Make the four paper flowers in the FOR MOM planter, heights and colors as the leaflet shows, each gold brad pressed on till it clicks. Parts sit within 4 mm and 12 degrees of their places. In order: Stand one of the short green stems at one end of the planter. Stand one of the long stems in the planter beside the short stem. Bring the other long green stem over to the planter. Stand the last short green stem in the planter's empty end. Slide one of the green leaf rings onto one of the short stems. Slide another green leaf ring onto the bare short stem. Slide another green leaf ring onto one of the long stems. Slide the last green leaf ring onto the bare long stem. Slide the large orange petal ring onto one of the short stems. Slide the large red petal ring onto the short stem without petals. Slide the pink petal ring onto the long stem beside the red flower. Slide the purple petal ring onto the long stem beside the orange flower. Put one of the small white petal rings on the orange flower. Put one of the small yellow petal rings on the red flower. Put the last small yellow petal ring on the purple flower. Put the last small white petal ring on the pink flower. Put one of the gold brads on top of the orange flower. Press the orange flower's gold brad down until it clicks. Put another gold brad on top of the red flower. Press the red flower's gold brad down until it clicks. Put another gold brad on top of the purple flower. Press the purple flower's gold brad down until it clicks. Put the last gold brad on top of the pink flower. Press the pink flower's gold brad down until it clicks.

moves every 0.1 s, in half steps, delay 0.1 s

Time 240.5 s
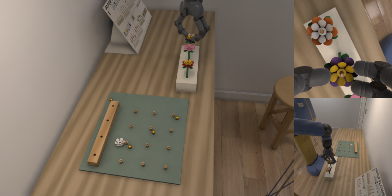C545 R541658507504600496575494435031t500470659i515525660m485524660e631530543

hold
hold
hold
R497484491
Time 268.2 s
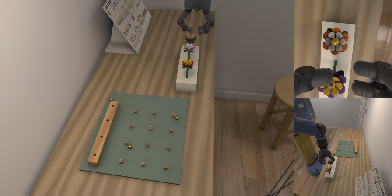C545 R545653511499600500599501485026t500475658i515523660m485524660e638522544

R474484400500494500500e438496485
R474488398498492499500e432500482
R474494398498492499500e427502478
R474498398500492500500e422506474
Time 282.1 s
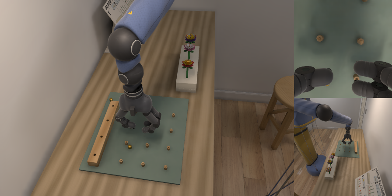C545 R481684398501600500599499484026t500475659i515524660m485524660e541548475

R466532448
R477524464
R487514479
R496506486
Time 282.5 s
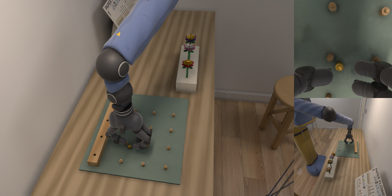C545 R474691388501600500599499484026t500475659i515524660m485524660e535555462

R498502493
hold
hold
hold
R501510498t500507500i500495500m500495500
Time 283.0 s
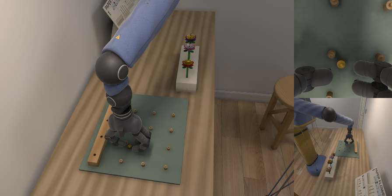C545 R473692386500600500599500484026t500475659i515524660m485524660e534556460

R498520499
R498524499i500495500m500495500
R500518500t500503500i500495500m500495500
R502510499t500502500i500495500m500495500
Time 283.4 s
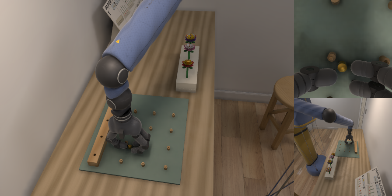C545 R473695387500600500599500484017t500481659i515520660m485520660e535559459

R503502497t500502500i500495500m500495500
Rt500503500i500495500m500495500
Rt500504500i500495500m500495500
R501498498t500499500i500499500m500495500
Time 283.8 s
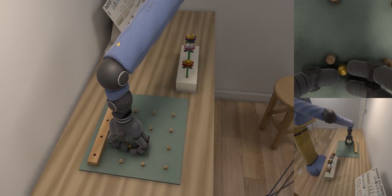C545 R473698387500600500599500484008t500483659i515514660m485514660e535560459

Rm500495499
Rt500501499i500498499m500500499
Rt500503498m500500499
R501492498i500497499
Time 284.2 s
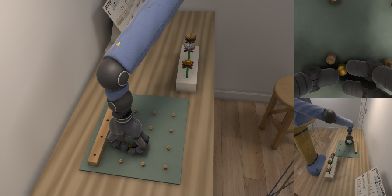C545 R473698387500600500599500484006t500483659i515513661m485509660e535560459

R501482498
R501472498
R502470499t500502500
R501480498
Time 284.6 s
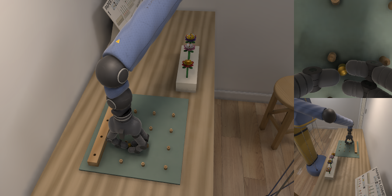C545 R473695387500600500599500484004t500484658i515513661m485510659e535558460

hold
hold
hold
hold
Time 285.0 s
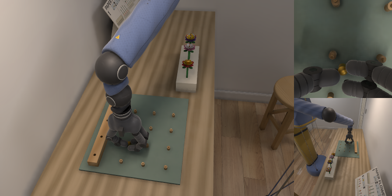C545 R473693387500600500599500484004t500484659i515513661m485510659e535557460

R512486516
R524474537e515478542
R537462559e525468564
R545456572e535466577
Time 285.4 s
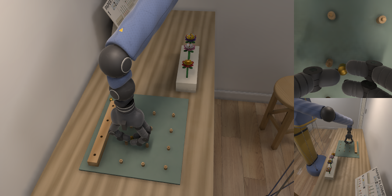C545 R475690391500600500599500483004t500484659i515513661m485510659e536554465

R546452576e539464579
R548454577
R547452579
R547454579502500499500
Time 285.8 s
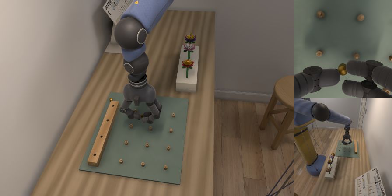C545 R487679410499600500599501484004t500484659i515513661m485510659e545546484

R547454579
R549456580e556466569
R549458581e558462565
R551462582
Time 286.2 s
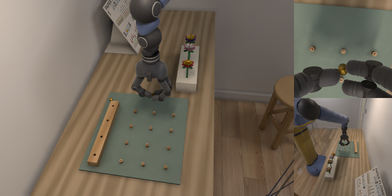C545 R497669429499600501599501484004t500484659i515513661m485510659e558537501

R551462582
R551464582502500499500
R550468584
R550470584
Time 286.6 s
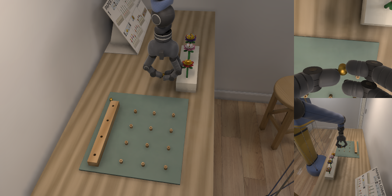C545 R508661448499600502599502484004t500484659i515513661m485510659e574530516

R552472585e577474550
R552474585502500499500
R552476585
R552478585
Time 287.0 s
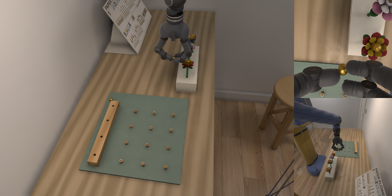C545 R520656468499600502599501484004t500484659i515513661m485510659e592525528

R551480586e585488538
R551482586e584488534
R552484585e583494529
R549490580
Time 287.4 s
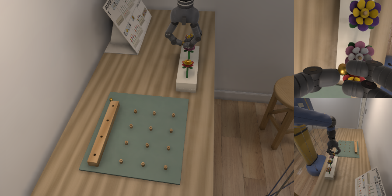C545 R531652488499600502599501484004t500484659i515513661m485510659e611522537

R539498564
R529504544
R517506526502500499500
R509504511
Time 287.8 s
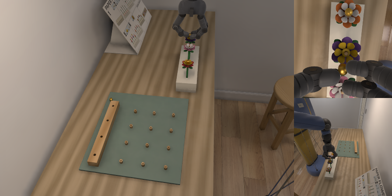C545 R539652500499600502599501484004t500484659i515513661m485510659e626522542

R505500504
hold
hold
hold
R501498498
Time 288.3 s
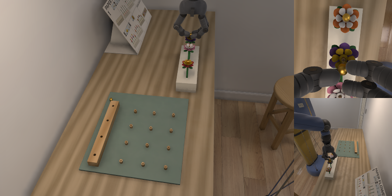C545 R540653503500600503599501484004t500484659i515513661m485510659e628523542

R501498502498500499500
R503498505
R503500505498500501500
R503502503498500501500
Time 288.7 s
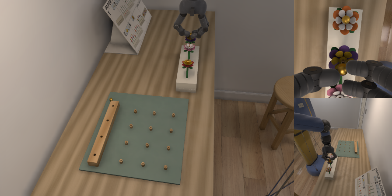C545 R540654504500600502599500484004t500484659i515513661m485510659e629523543

R502502501
R501504498
R501506498
R502506499
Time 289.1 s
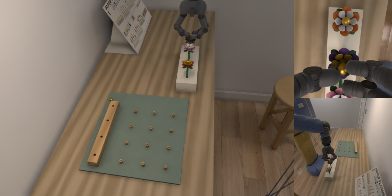C545 R540655504500600501599501484004t500484659i515513661m485510659e630524543

R503506497
R501496496
R501490498
hold
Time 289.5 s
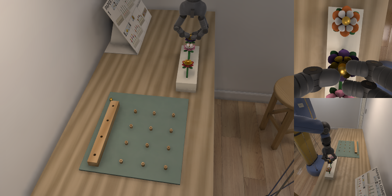C545 R540656505499600501599501484004t500484659i515513661m485510659e630524543

hold
hold
hold
R501488496
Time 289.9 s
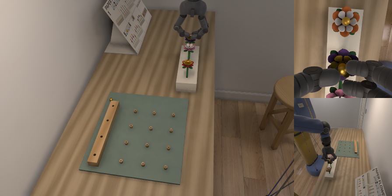C545 R540656505500600501599501484004t500484659i515513661m485510659e630524543

R500480492
R500484487
R498492485
R500496487
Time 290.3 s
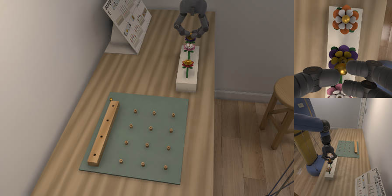C545 R540653503499600501599501484004t500484659i515513661m485510659e630523543

hold
hold
hold
R500498500498500499500
R501498504496500499500
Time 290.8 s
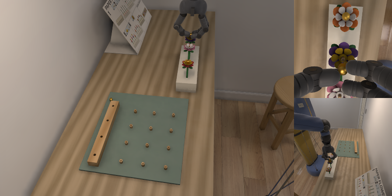C545 R540653502500600501599501484004t500484659i515513661m485510659e629523543

R502498507496500501500
R503500505496500501500
R503502503
R501502502498500499500
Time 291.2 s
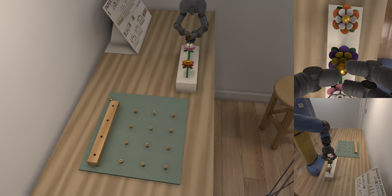C545 R540654504500600498599500484004t500484659i515513661m485510659e631524543

R500504500
R501506498
R503506497
R503506497
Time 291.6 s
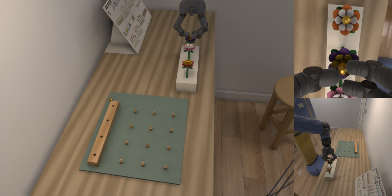C545 R540655505500600497599499484004t500484659i515513661m485510659e631525543

R501496498
hold
hold
hold
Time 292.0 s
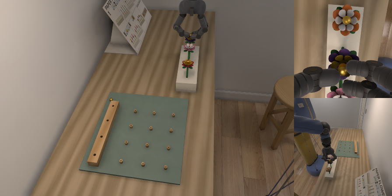C545 R540656505500600497599499484004t500485659i515513661m485510659e631525543

Ri500496497
hold
R503496497
R503492497
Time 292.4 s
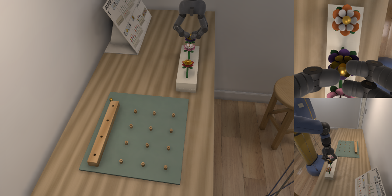C545 R540656505500600497599499484004t500485659i515513661m485510659e631525543

R501484496
R500482492
R498488485
R498494485
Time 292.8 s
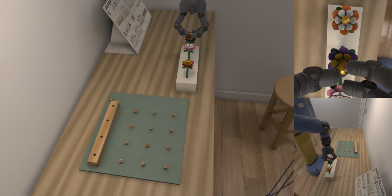C545 R540654504500600497599499484004t500485659i515513660m485510659e632524543

R499496489
hold
hold
R486492512500502500500
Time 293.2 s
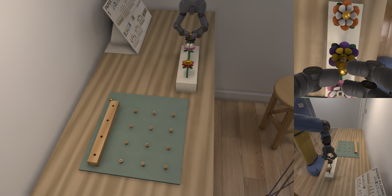C545 R540653502500600497599499484004t500484659i515513660m485510659e631524543

R467490528500506500500
R451500531500516500500
R443512529499526502500e463510491
R444518521499534502500e461512490
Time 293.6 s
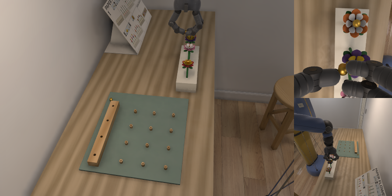C545 R533653508500600496597499478004t500484659i515513660m485510659e627525542

R451522510499536502500
R458524502499534502500
R463526499501534502500
R469530499501534504500
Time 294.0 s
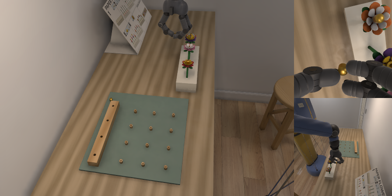C545 R521658511499600495588499453004t500484659i515513660m485510659e618528540

R475534494499534504500
R477534493499534504500
R480538492501534502500
R484542491501534502500
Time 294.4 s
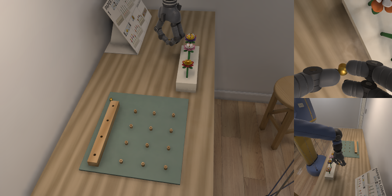C545 R515666511496600495573500431004t500484659i515513660m485510659e614534538

R484544489501534502500e486532492
R487548488501534504500e486536492
R490554484501534504500e484540491
R493564483501532502500
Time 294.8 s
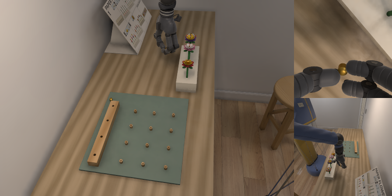C545 R511675509494600497555501416004t500484659i515513660m485510659e610541536

R494570479499526502500
R495560482499514502500
R500546485
R502528488501500502500
